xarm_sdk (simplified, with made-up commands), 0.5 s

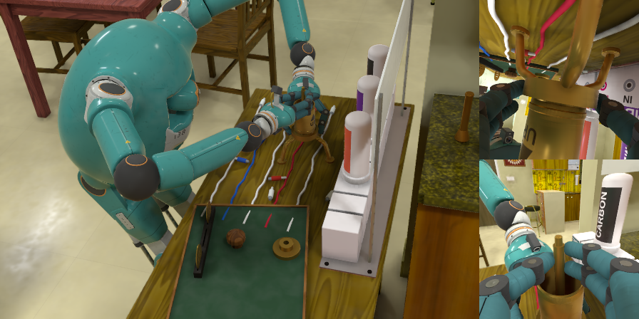R 494 10 188, 27 96 -10, 96 -26 4, 8, tips 0 -13 146, 12 13 146, -12 12 147. L 497 20 84, 27 -85 -45, 92 37 -14, 71, tips 0 42 147, 12 -40 149, -12 -51 147. Base. Camera 901 -1252 1046, -34 71 -62, 93 37 -9
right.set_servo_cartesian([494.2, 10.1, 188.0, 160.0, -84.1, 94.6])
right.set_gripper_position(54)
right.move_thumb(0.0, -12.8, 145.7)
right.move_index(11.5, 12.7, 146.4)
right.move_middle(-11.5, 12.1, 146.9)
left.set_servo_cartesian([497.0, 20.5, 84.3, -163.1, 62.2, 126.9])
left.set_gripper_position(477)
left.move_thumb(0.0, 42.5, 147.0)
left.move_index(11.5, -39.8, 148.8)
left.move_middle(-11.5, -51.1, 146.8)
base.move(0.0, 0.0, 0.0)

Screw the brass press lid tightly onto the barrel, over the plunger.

right.set_servo_cartesian([494.1, 10.0, 187.9, 160.0, -84.1, 94.6])
right.set_gripper_position(296)
right.move_thumb(0.0, -32.6, 145.8)
right.move_index(11.5, 32.6, 146.6)
right.move_middle(-11.5, 31.9, 147.0)
left.set_servo_cartesian([497.1, 20.5, 84.3, -163.0, 62.2, 126.9])
left.set_gripper_position(376)
left.move_thumb(0.0, 25.7, 145.1)
left.move_index(11.5, -16.2, 145.0)
left.move_middle(-11.5, -50.7, 146.8)
base.move(0.0, -0.1, 0.0)
